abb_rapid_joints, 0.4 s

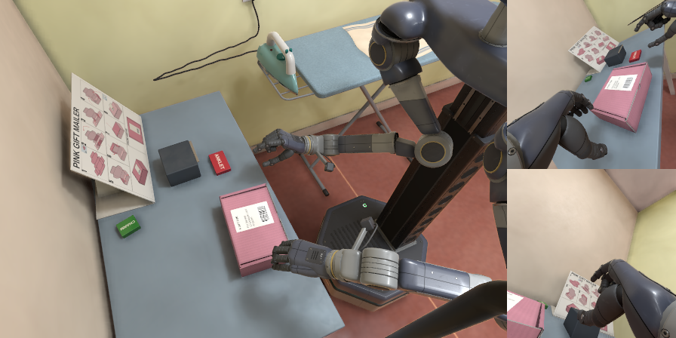R joints -93 50 139 104 105 -52 -134, 486 -189 150, 94 -9 -34, 33 -15 93, 40, tips 15 9 125, 15 84 125, 6 44 74, -10 41 66, -21 39 60. L joints 58 64 -81 96 78 -51 -16, 540 147 155, 16 -19 -97, -68 69 -24, 70, tips 15 -4 125, 21 -90 125, 4 -89 125, -13 -90 122, -28 -91 108. Torso joints 579. Base. Camera 724 384 954, -20 -55 -81, -92 38 -3
T_ROB_R: MoveAbsJ [-93.4,50.3,139.1,104.4,105.2,-52.0,-134.1], vmax, fine, tool0;
T_ROB_R: g_MoveTo 39.7;
T_ROB_R: Set_thumb [14.8,9.0,124.6];
T_ROB_R: Set_index [15.3,83.8,125.4];
T_ROB_R: Set_middle [6.5,43.6,74.2];
T_ROB_R: Set_ring [-9.6,40.5,65.6];
T_ROB_R: Set_little [-21.4,38.9,59.7];
T_ROB_L: MoveAbsJ [58.5,64.0,-81.1,96.0,78.3,-51.0,-16.1], vmax, fine, tool0;
T_ROB_L: g_MoveTo 70.5;
T_ROB_L: Set_thumb [15.4,-3.9,124.7];
T_ROB_L: Set_index [20.9,-89.7,125.4];
T_ROB_L: Set_middle [3.8,-89.0,125.2];
T_ROB_L: Set_ring [-12.7,-89.5,122.0];
T_ROB_L: Set_little [-27.5,-91.3,108.4];
Set_torso [579.3];
Set_base [0.0,0.0,0.0];

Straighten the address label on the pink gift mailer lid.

T_ROB_R: MoveAbsJ [-93.7,50.5,139.4,104.6,105.2,-52.2,-134.0], vmax, fine, tool0;
T_ROB_R: Set_thumb [14.8,9.7,124.6];
T_ROB_R: Set_index [15.3,84.0,125.4];
T_ROB_R: Set_ring [-9.7,40.7,65.7];
T_ROB_R: Set_little [-21.2,38.8,59.8];
T_ROB_L: MoveAbsJ [58.4,64.0,-81.1,96.0,78.3,-51.1,-16.2], vmax, fine, tool0;
T_ROB_L: g_MoveTo 70.9;
T_ROB_L: Set_thumb [15.4,-3.6,123.9];
T_ROB_L: Set_index [20.9,-90.3,125.5];
T_ROB_L: Set_middle [3.9,-88.9,125.0];
T_ROB_L: Set_ring [-12.6,-89.7,122.0];
Set_base [0.2,0.0,0.0];
